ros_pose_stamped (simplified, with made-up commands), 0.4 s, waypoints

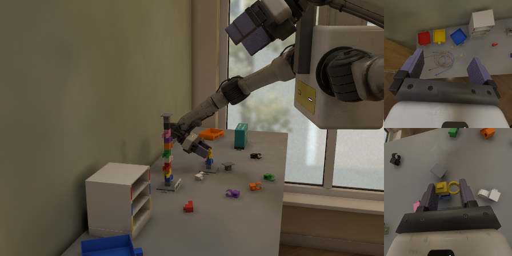R 373 -492 89, -84 21 -50, 24 97 0, 47. L 325 388 607, 76 -16 -63, -40 -88 -26, 94. Base. Camera 419 1217 643, 1 -97 -25, -100 -1 0
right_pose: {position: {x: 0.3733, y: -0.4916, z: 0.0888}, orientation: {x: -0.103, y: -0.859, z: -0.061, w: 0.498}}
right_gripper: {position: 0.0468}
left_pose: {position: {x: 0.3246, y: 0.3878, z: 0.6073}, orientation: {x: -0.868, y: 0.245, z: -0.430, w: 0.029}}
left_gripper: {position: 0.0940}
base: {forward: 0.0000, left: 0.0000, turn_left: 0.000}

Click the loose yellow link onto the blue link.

right_pose: {position: {x: 0.3739, y: -0.4907, z: 0.0795}, orientation: {x: -0.103, y: -0.859, z: -0.060, w: 0.498}}
right_gripper: {position: 0.0390}
left_pose: {position: {x: 0.3246, y: 0.3879, z: 0.6074}, orientation: {x: -0.868, y: 0.245, z: -0.430, w: 0.029}}
base: {forward: 0.0001, left: 0.0002, turn_left: 0.000}
